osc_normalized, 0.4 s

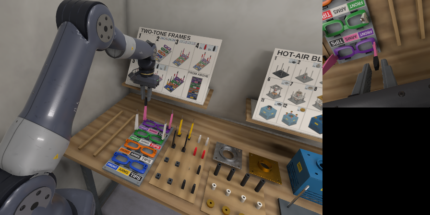R 548 -305 153, 1 -1 -100, 56 83 0, 22. Camera -154 -221 568, 81 -19 -55, -18 -98 8

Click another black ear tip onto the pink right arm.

[-0.217, -0.114, 0.172, 0.000, 0.000, 0.000, 0.61]
